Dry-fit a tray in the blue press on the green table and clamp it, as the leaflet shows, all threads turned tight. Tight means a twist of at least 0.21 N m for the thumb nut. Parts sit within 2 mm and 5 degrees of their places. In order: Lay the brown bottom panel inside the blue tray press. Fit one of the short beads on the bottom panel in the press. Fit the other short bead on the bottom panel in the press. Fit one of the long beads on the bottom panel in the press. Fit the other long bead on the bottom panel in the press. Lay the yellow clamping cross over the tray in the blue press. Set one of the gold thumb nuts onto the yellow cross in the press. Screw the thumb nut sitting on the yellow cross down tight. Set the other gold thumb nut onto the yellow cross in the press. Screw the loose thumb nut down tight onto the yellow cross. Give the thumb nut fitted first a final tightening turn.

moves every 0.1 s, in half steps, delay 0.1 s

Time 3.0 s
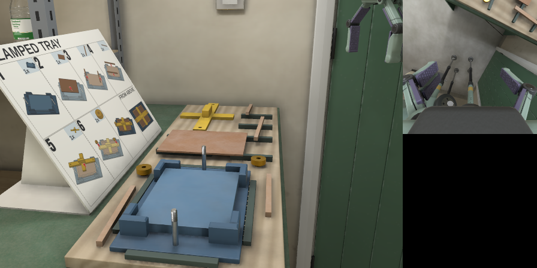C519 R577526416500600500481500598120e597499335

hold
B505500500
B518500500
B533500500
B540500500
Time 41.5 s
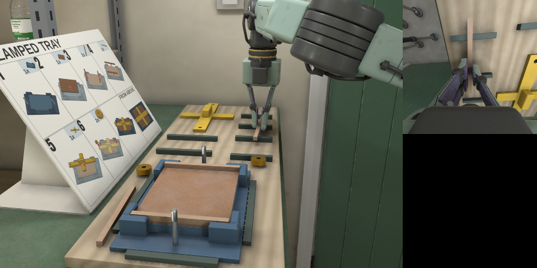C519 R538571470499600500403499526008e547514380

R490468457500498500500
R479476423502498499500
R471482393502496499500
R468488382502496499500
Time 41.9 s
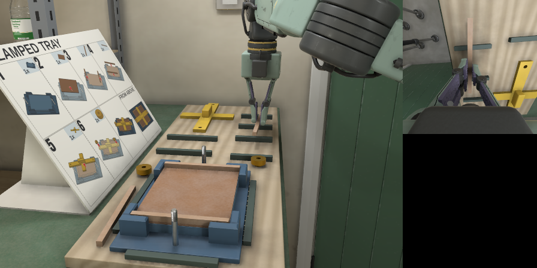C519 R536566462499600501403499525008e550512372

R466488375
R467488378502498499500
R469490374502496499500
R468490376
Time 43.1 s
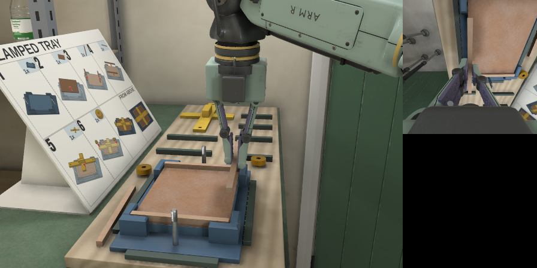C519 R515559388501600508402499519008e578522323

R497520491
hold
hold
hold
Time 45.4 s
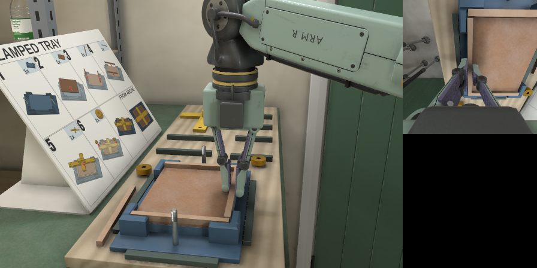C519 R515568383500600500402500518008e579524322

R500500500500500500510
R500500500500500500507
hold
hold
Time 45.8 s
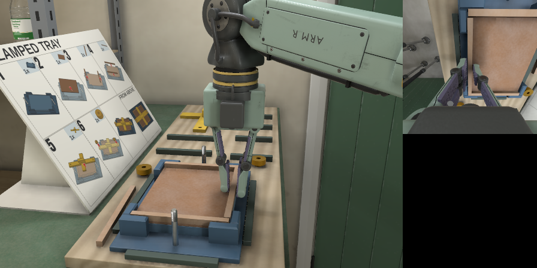C519 R515568383500600500402499518015e580524322

hold
hold
R500486500
R494474498
R468466497501498504497
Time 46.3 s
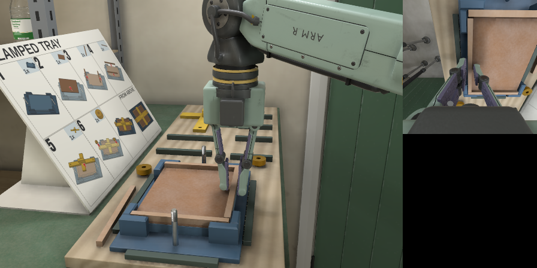C519 R515566383500600500402500518015e580523322

R435468493502496509500
R405480489502496515500
R387496487501496517500
R377506486503496520500
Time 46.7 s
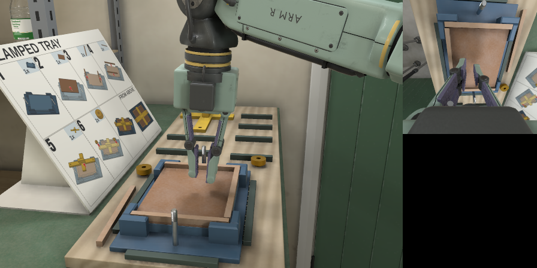C519 R497561381491600502402491515012e573521328

R375508486502494521500
R383510486502494521500
R401512489501496519500
R433520493500498513500
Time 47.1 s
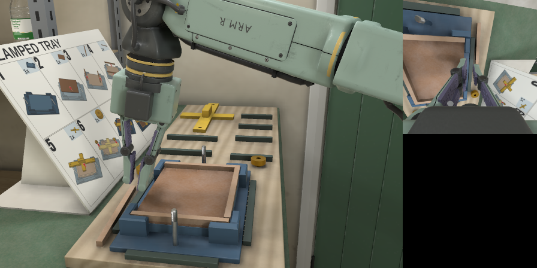C519 R476562379480598503403480512012e566523334

R470524495
R490518499501500504500
hold
hold
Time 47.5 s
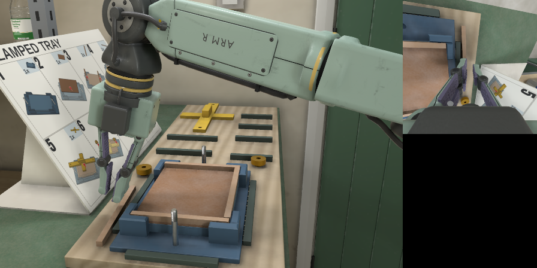C519 R469566378476597503403476511012e563526337

hold
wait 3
R500514500
R500526500498500499500
R501530498
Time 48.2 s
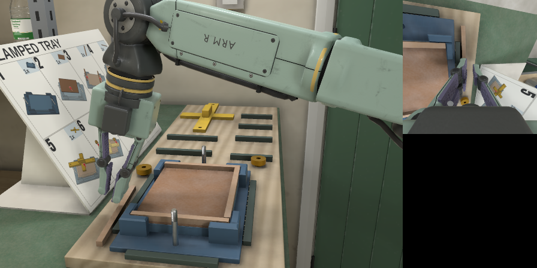C519 R469567378476597503404476511012e563526336

R502524501
R502518499
R500510500
R496504501
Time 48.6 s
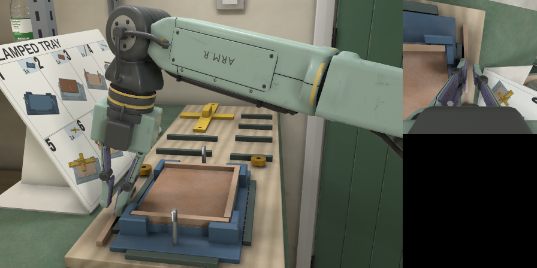C519 R470572378476597503404476511012e563529336

R493502502
R491502502
R489502501
R487502500
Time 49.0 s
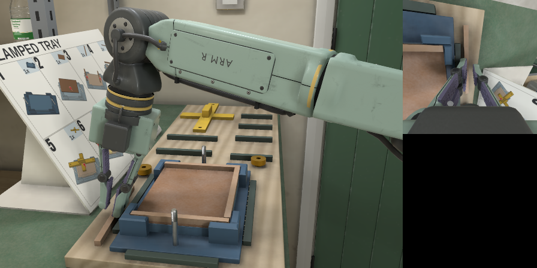C519 R468572378476597503404476511012e562529337

R487504500
R489504501
R491504502
R494500500
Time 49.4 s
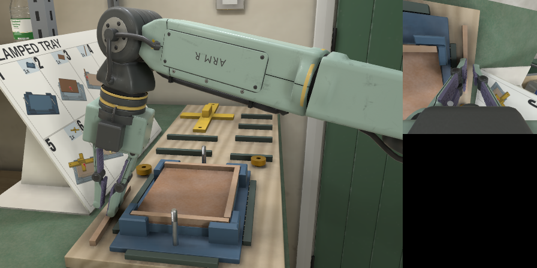C519 R467572379476597503404476511012e561529338

R498494501
R502488513498500491500
R506484529497500482506
R508486542497500476500
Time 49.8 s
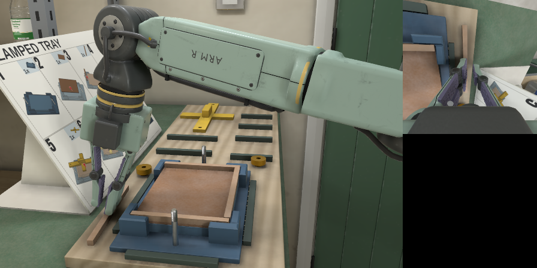C519 R466571379478598502403478511012e560528340

R508488542497500474500
R508490536499500477500
R506490529497500482500
R504496516498500491500
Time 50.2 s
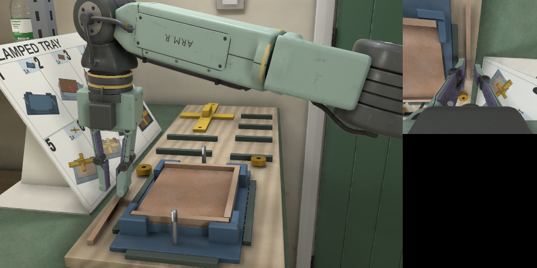C519 R468568388495600501401495512018e552525353

R502498507499500496500
hold
hold
hold
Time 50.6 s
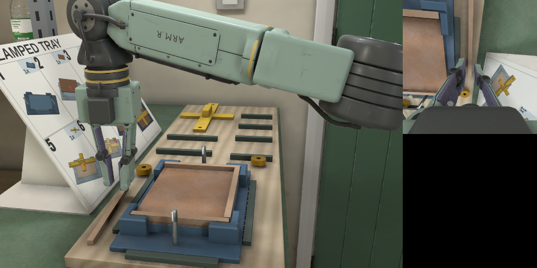C519 R468567390500600500401500512018e551525357

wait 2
R498508501
R498518501
R499528502
R500530500
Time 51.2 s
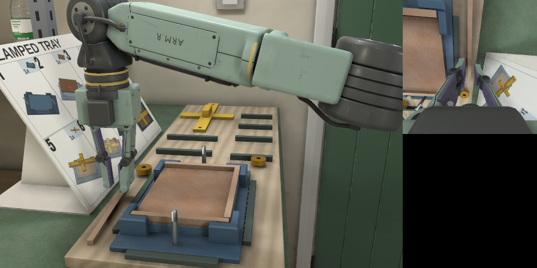C519 R468569390500600500401500512018e550525357

R500524500
R500516500
R500508500
hold
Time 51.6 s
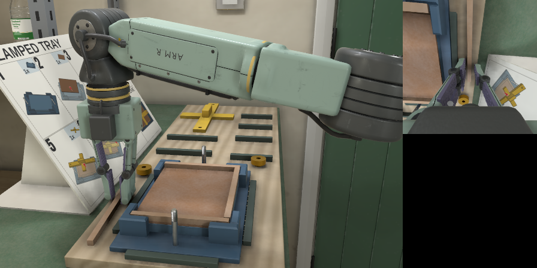C519 R468574390500600500401500512018e550528356

hold
R500500500500500500482
hold
hold
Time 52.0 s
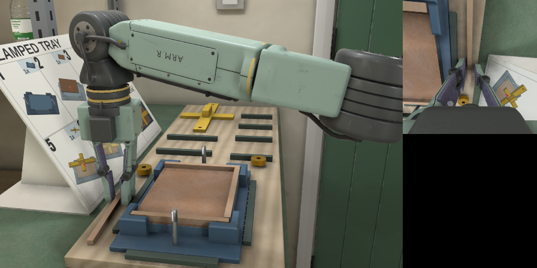C519 R468574390500600500401500512017e550528356

hold
hold
hold
hold
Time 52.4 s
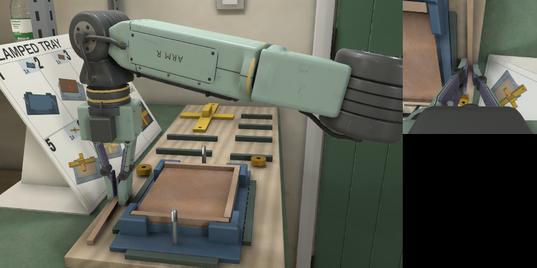C519 R468574390500600500401500512008e550528356

hold
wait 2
R500486500
R506470502502502501500
R526448512504504501500
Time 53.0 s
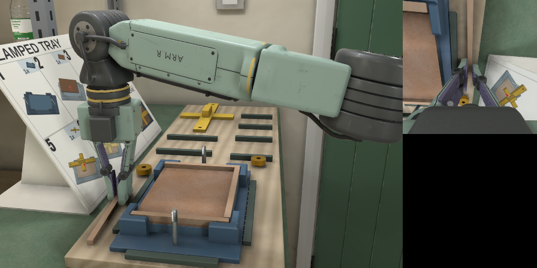C519 R468573390500600500401500512008e551527356

R549438525506506500500
R569440535509506498500
R577454537509506497500
R559484528507506496500
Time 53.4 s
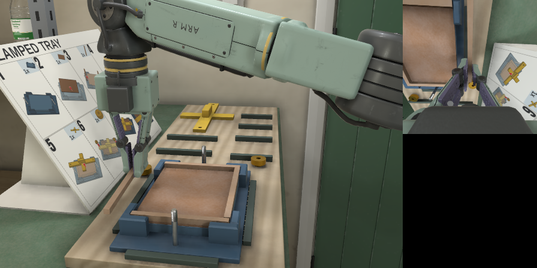C519 R477562394499600503401499515008e555523350

R531508515505504497500
R510516507
R503508503
hold
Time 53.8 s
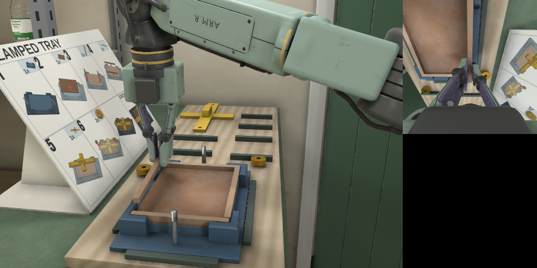C519 R485562398501600507402500518008e558523345

hold
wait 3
R500508500
R500516500
R501518498501500498500
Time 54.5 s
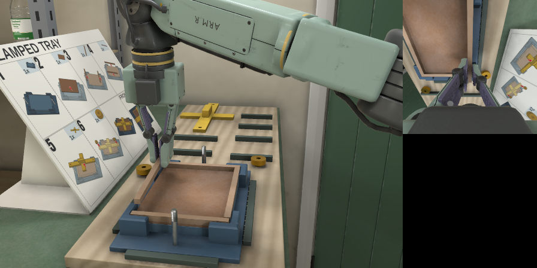C519 R485562398501600507402500518008e557523345

R499512496
R500506494
R500504494
R499504496498502501500
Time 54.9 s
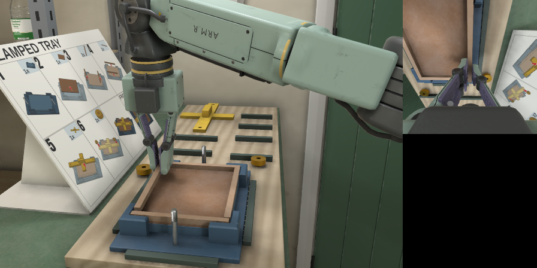C519 R485565398502600507402500518008e557525345

R499506498496502501500
R500508500493500502500
R500508500493500502500
R499508502493500502500
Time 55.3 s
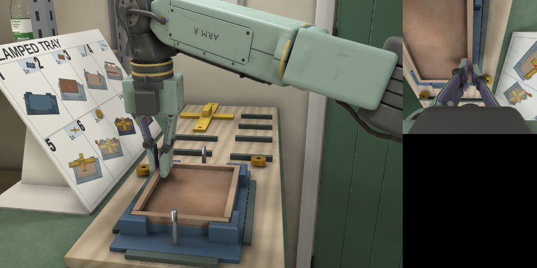C519 R485566397501600505402500518008e557524345

R498508501494500500500
R498506501
R499504502
R499502502
